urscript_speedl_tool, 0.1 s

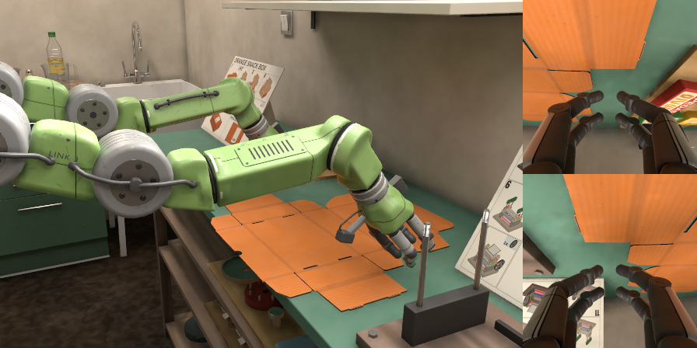R 250 413 796, 53 81 25, -43 0 90, 17, tips 18 -17 147, 18 17 146, -18 17 146, -18 -17 146. L 63 413 1186, 50 83 24, -44 0 90, 18, tips 18 17 147, 18 -17 146, -18 -17 146, -18 16 146. Base. Camera 470, 0 32 95, 100 1 0

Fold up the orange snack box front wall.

speedl(in_tool([-0.005, -0.004, 0.008, 0.00, 0.00, 0.00]), a=5) # right
rq_move(220) # right
set_thumb([0.000, 0.000, 0.000]) # right
set_index([0.000, 0.000, 0.000]) # right
set_middle([0.000, 0.000, 0.000]) # right
set_ring([0.000, 0.000, 0.000]) # right
speedl(in_tool([-0.003, 0.003, 0.011, 0.00, 0.00, 0.00]), a=5) # left
rq_move(219) # left
set_thumb([0.000, 0.000, 0.000]) # left
set_index([0.000, 0.000, 0.000]) # left
set_middle([0.000, 0.000, 0.000]) # left
set_ring([0.000, 0.000, 0.000]) # left
set_base([0.000, 0.000, 0.00])
